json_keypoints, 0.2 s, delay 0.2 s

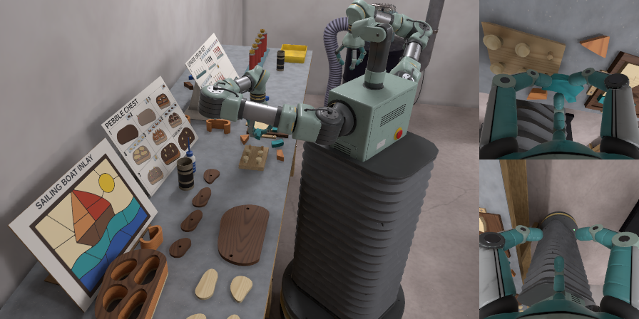R 360 -360 225, 0 0 -100, -97 -26 0, 55, tips 0 -35 137, 31 18 137, -31 18 137. L 391 178 75, -1 1 -100, 99 -15 -1, 30, tips 0 24 133, 18 -10 133, -20 -12 133. Base. Camera -705 1268 981, 62 -56 -55, -67 -74 0
{"right": {"points": [360.7, -360.3, 344.7, 396.8, -350.5, 224.6, 324.1, -370.2, 224.7], "thumb": [0.0, -35.4, 136.8], "index": [31.0, 17.5, 136.8], "middle": [-31.1, 18.2, 136.8]}, "left": {"points": [392.0, 177.4, 195.5, 415.7, 174.7, 75.3, 366.6, 182.0, 75.7], "thumb": [0.0, 24.2, 132.9], "index": [17.8, -10.4, 132.7], "middle": [-20.3, -12.1, 133.1]}, "base": [0.0, 0.0, 0.000]}

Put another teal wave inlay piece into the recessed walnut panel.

{"right": {"points": [360.2, -361.0, 344.6, 396.4, -351.1, 224.5, 323.7, -370.8, 224.7], "thumb": [0.0, -35.5, 136.8], "index": [31.2, 17.7, 136.9], "middle": [-31.0, 18.2, 136.9]}, "left": {"points": [447.8, 53.2, 193.1, 464.9, 51.9, 73.0, 430.3, 55.5, 73.1], "thumb": [0.0, 21.7, 132.0], "index": [16.4, -10.0, 131.9], "middle": [-17.2, -8.1, 130.9]}}
